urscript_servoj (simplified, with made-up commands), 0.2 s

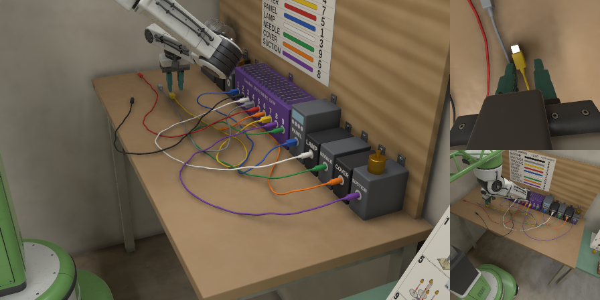R joints 22 51 -117 124 39 -83 25, 573 311 887, 1 20 -98, 100 -8 0, 27. Torso joints 552. Base. Camera 121 -1336 1553, 32 82 -48, 93 -37 -2
servoj([0.3855, 0.8923, -2.0390, 2.1729, 0.6873, -1.4556, 0.4362])
rq_move(181)
set_torso([0.552])
set_base([0.000, 0.000, 0.0000])

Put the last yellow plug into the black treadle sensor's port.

servoj([0.3776, 0.8999, -2.0598, 2.1598, 0.6932, -1.4288, 0.3841])
set_base([0.000, 0.000, -0.0001])
